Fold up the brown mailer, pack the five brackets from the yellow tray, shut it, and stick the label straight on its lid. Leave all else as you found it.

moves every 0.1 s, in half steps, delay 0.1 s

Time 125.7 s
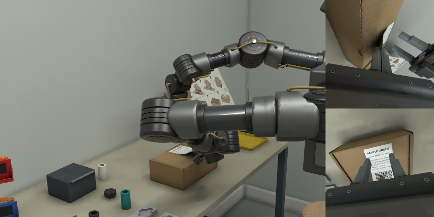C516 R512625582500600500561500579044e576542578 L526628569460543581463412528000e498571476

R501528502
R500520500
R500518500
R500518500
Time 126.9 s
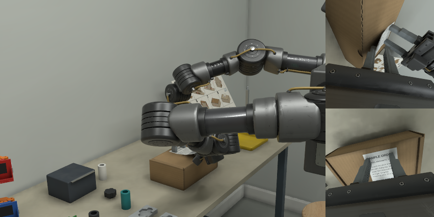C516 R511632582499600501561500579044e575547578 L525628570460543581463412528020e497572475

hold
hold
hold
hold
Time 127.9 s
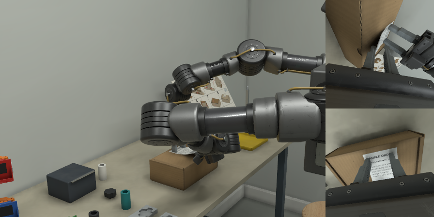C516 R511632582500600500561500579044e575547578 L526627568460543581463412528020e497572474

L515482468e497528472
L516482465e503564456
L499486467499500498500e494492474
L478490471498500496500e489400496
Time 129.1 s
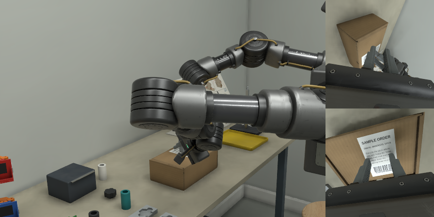C516 R519631576500600501561500579044e578541586 L508617540462552576456417535020e495551439

R501510502 L464492464494498496500e511496450
R503506501 L478494478496498497540e509492469
R507496496 L487498491497498499540e505494484
R514484493 L494500496500500500540
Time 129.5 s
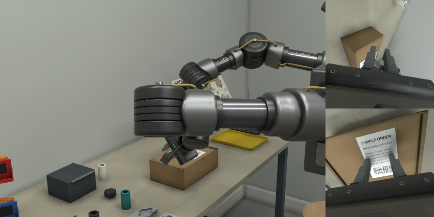C516 R519632576500600500561500579044e578542586 L500615531463557573452420537020e498550426

R527480482 L500498500500500500536
R538490470
R536504473 L501498502
R521516487
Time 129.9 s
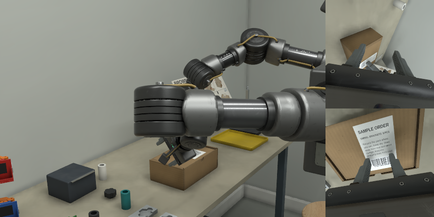C516 R524630572500600500561500579044e580538590 L499615531463557573452421537071e498550425

R507520496
R501516497
R499510498
R500506500
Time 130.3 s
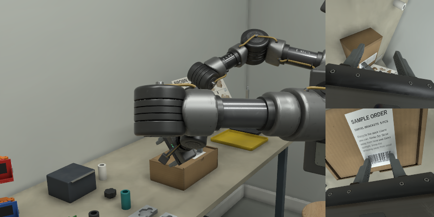C516 R527633571500600500561500579043e581540591 L499615531462557573452421537070e498550425

R500496500
R500480500
R501458502 L500500500
R504442509500500500526
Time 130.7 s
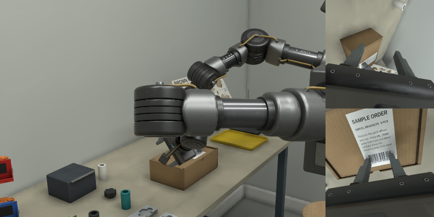C516 R526631571500600500561500579044e581539591 L499615531462557573452421537070e498550425

R513438536501500502500
R523442564502500504500
R530450590503500505500
R533460597504500504500
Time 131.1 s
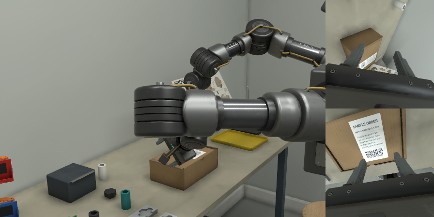C516 R529619578499600501561500579070e586530596 L499615531462557573452420537070e498550425

R531466588504500504500
R524472571e540472536
R517478552
R512486537503500501500
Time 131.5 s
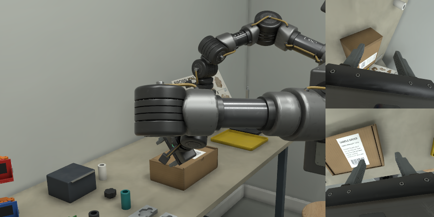C516 R535612596495600503561500580070e596524608 L499615531462557573452421537070e498550425

R505492520
hold
hold
hold
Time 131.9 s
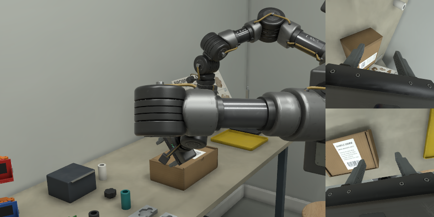C516 R536610601495600504560500580070e599522610 L499615531462557573452421537070e498550425

hold
hold
hold
hold
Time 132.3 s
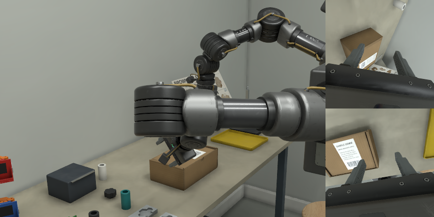C516 R536610601495600504561500580070e599522610 L499615531462557573452421537070e498550425

hold
hold
hold
hold
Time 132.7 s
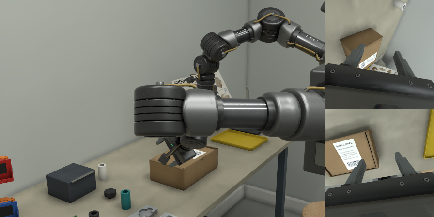C516 R536610601495600504561500580070e599522610 L499615531462557573452421537070e498550425

done
